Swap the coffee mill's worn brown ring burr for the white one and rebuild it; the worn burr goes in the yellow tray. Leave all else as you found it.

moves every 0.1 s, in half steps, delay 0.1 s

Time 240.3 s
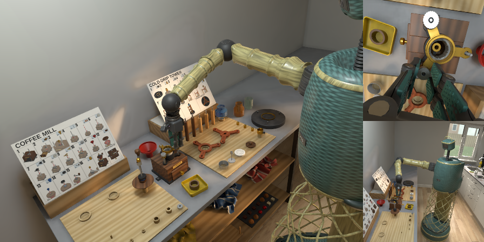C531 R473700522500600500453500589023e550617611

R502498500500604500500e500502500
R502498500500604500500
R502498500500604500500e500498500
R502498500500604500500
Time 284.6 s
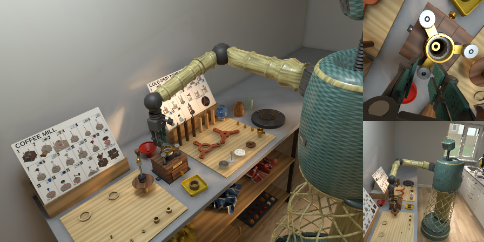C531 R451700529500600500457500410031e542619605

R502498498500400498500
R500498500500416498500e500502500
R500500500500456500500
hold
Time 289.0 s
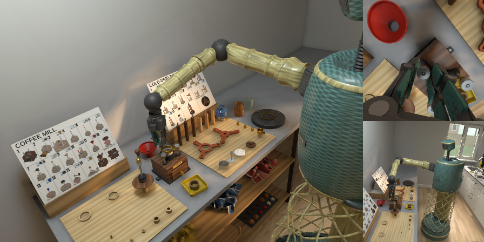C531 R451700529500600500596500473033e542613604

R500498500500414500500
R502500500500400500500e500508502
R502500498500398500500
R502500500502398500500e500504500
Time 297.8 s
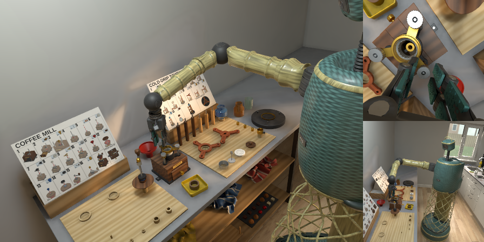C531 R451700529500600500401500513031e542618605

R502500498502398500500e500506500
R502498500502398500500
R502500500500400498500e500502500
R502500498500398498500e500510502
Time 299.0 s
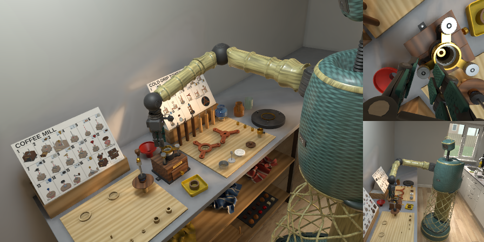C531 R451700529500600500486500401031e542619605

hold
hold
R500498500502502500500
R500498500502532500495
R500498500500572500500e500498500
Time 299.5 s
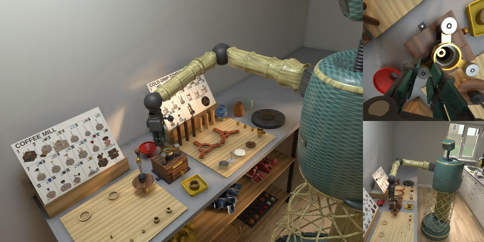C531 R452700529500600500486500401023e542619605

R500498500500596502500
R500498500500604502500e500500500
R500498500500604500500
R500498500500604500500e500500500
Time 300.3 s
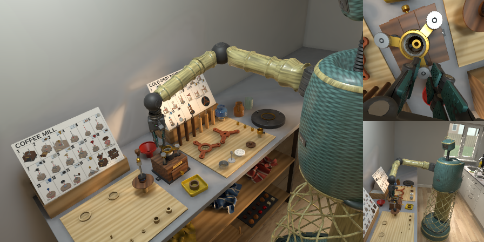C531 R451700529500600500400500499023e542618605

R500498500500604500500
R500498500500604500500e500498500
R502498500500604502500
R502498500500604502500e500498500
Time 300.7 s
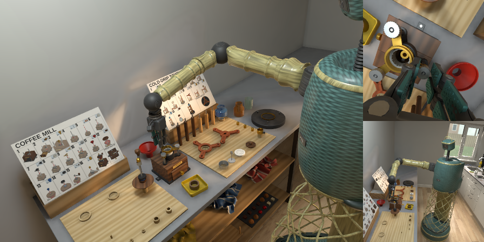C531 R451700529500600500427500569023e542617604

R500498500500604500500
R500498500500604500500e500492498
R500498500500604500500e500494498
R500498500500604500500e500500500
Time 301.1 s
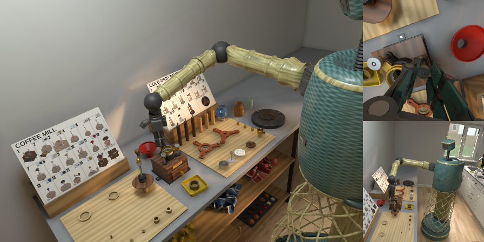C531 R451700529500600500497500600023e542616604

R502498500500604502500
R502498500500604502500e500496500
R500498500500602500500
R500498500500590500500e500494498
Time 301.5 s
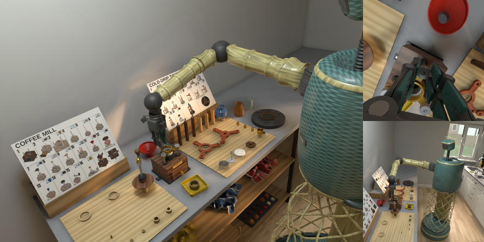C531 R451700529500600500568500574023e542615604

R500498500500574500500
R500498500500554500500
R502498500500536500500e500498500
R502498500500520502500
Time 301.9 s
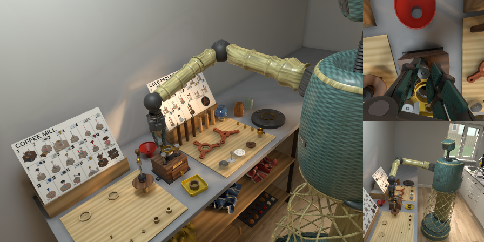C531 R451700529501600500596500527023e542614604

hold
hold
R502498498500500500500
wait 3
R502498500500500500540
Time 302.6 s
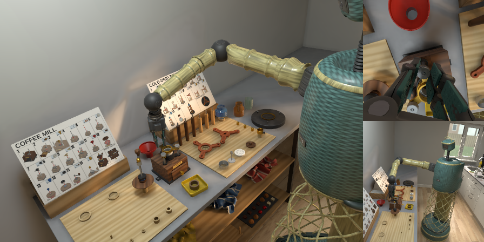C531 R451700529500600500598500520023e542614604

R502498500500500500540
R502498500500500500540
R500500498500500500540
R500500498500500500540
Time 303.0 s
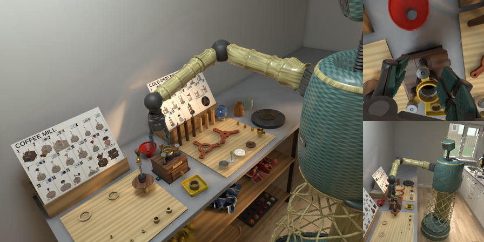C531 R452700529500600500598500520068e542614604

R500500498500500500535
hold
hold
R500498498
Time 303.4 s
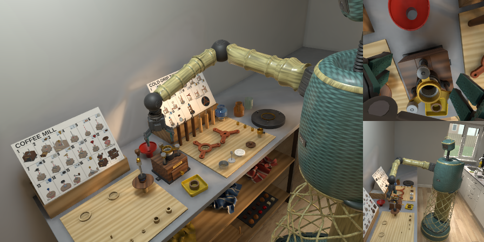C531 R452700529500600500598500520111e542614604

R500484498
R500468500
R488456515502492500500
R471454533502480500500e502490500
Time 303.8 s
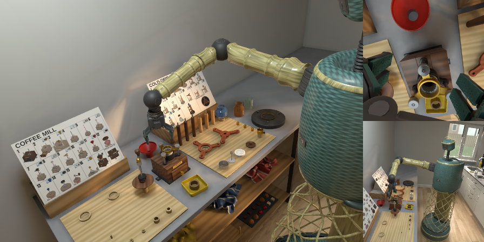C531 R451696529500600500598500520111e542612604

R449468554500476500500e498500498
R435490571500474498500e491506493
R428506578500472500500e483516488
R430518576500470500500
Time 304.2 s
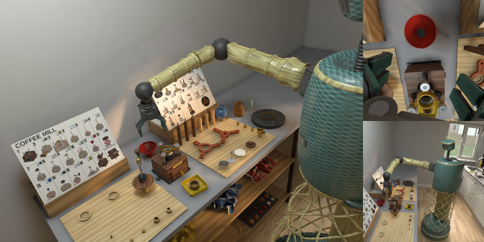C531 R440691542501600500592500538111e542612603

R444544560502470500500
R458572543502468502500
R476588523502470502500e485544490
R491586509500476502500e491542495
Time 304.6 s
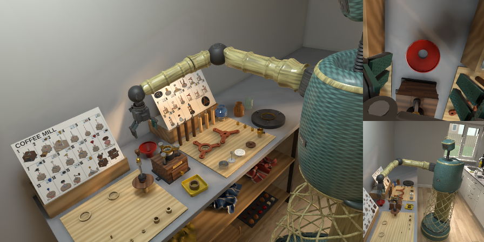C531 R428702554501600500581499558111e537617600

R500568502500484502500e494532497
R502544498500490502500e500520500
R502522496502494502500
hold
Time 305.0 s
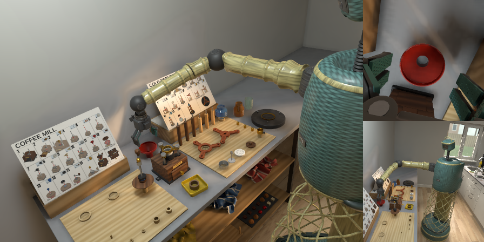C531 R428715555501600500574500567111e535624599

hold
hold
R500514498
R500532496
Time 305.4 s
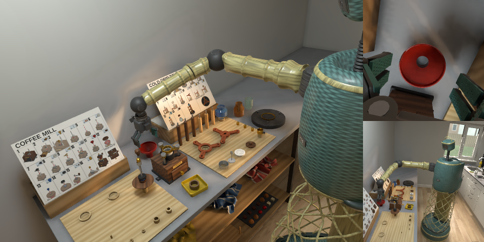C531 R428716555500600500574500568111e535624598

R500544496
R500544498
R502538498e498522498
R502524498
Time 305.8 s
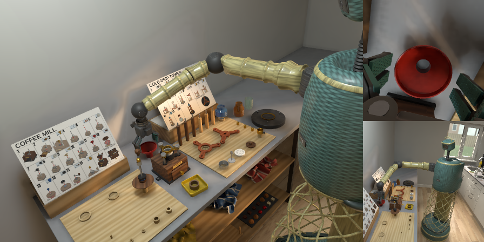C531 R428725555500600500574499568111e534627597

R500512500
hold
hold
hold
R502498498498500500487
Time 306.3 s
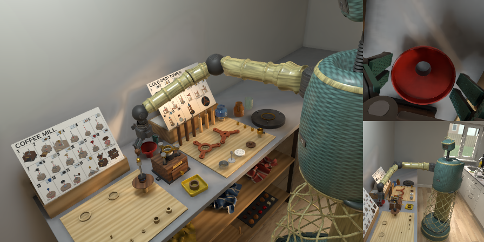C531 R428728555500600500574500568111e533630597

hold
hold
hold
hold
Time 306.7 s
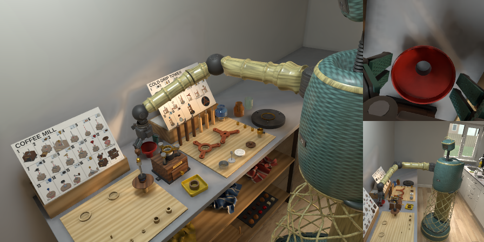C531 R428727555500600499574500568111e534630597

hold
hold
hold
R500488500502498500494
R500470500502496500500
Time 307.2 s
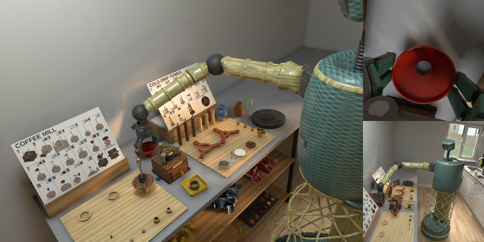C531 R428727554500600499574500568103e534630597

R500442498500488500500
R502414498500478500500e513468513
R502392498500468500500e516464514
R502384500500464500500e513454511
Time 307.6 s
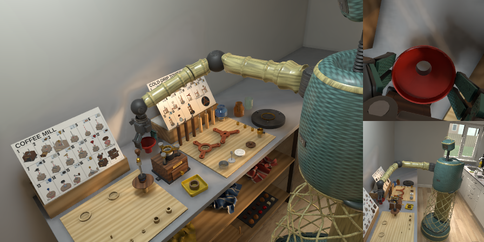C531 R428716554500600500567500574103e535624598

R506380495500462498500e513454509
R514382484500458498500e517456510
R530400465500456500500e515462510
R554430442502454500500e520470514
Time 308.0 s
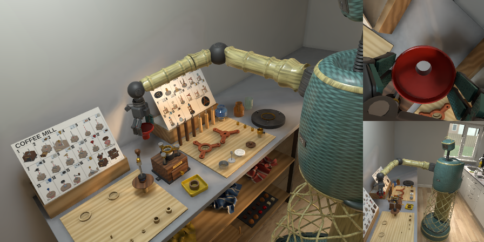C531 R429691553499600499543501590103e539615601

R572464422502456498500e520478514
R579486413500460498500e515488512
R579498411500462498500e511496509
R581500411500462498500e507498505
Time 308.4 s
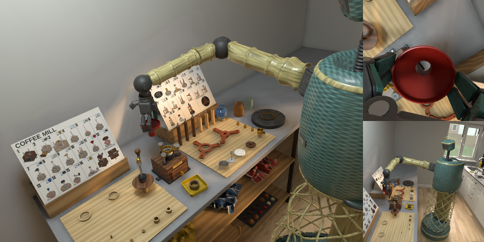C531 R443681538499600500512500599103e543610604

R574508420498464498500
R560520435498468498500
R538530456500476498500
R516530480500486498500
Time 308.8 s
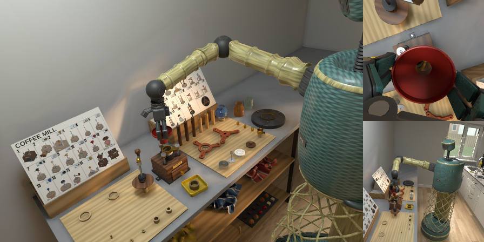C531 R458683522499600500485500599103e544609605

R503522494
R502510500
hold
R500498498500498500500
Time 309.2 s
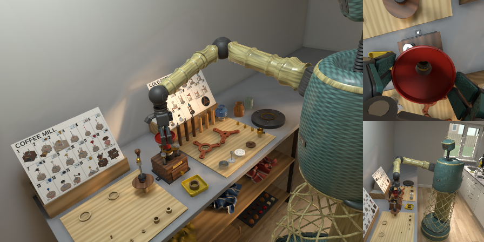C531 R460688520500600500479500598103e543611605

hold
R500500498500500500500
hold
hold
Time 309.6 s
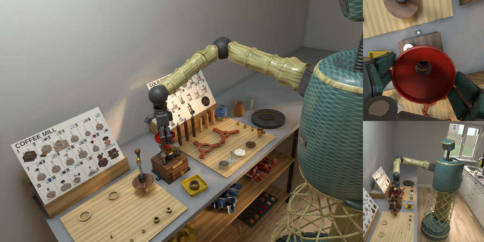C531 R460688519500600500478500598103e543611605

R502502500
R500508500e500510502
R500510500
R500510500
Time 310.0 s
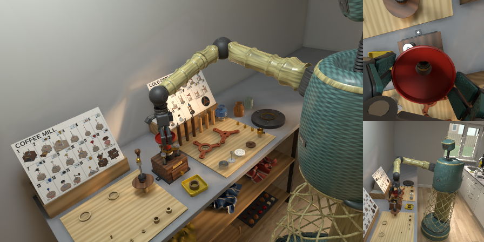C531 R460689519500600500478500598103e543612605

R502510498
R502510498
R502512498
R500510500
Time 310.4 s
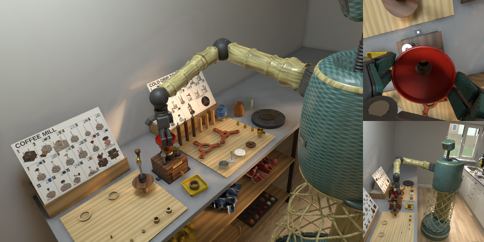C531 R460691519500600500478500598103e543613605

R500510500
R500508498
hold
hold
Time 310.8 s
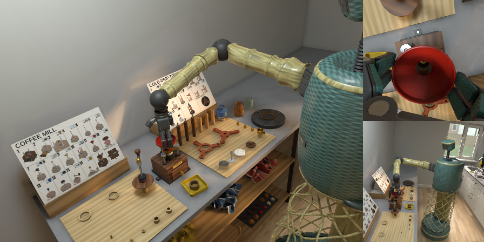C531 R460693520500600500478500598103e543613605

R500500500
hold
hold
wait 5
R500500498500500500510
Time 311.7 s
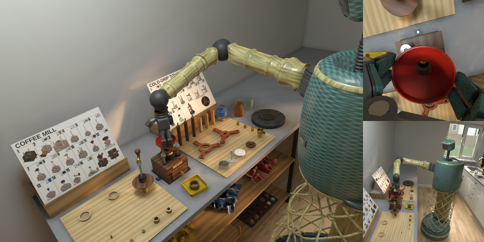C531 R460693520500600499478501598103e543613605

hold
hold
hold
R502494500
